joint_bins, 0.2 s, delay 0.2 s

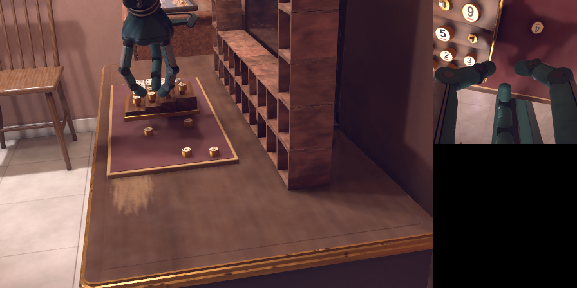R joints 62 4 88 40 -88 96, 295 -254 844, 0 1 -100, -93 -38 0, 28, tips 0 -22 153, 20 11 152, -19 11 152. Torso joints 804. Base. Camera -482 -825 1143, 80 45 -41, 47 -88 -5

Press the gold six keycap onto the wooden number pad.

136 119 129 115 161 166 49 128 128 128 128 128 128 128 128 128 128 128 128 128
